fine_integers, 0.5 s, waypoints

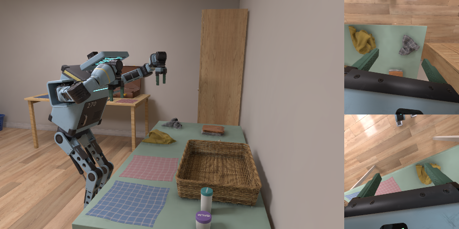R 405 -151 316, 0 0 -100, 0 100 0, 110. L 510 301 367, 0 0 -100, 0 100 0, 110. Base. Camera 1334 -1486 622, -36 90 -25, 93 38 1
40474,-15137,31586,-14,31393,-9,11000,51050,30130,36728,17,31401,-25,11000,0,0,0

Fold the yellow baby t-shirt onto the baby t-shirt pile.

40523,-15175,31589,-14,31399,2,11000,51102,30090,36781,15,31413,-18,11000,13369,-4495,1450
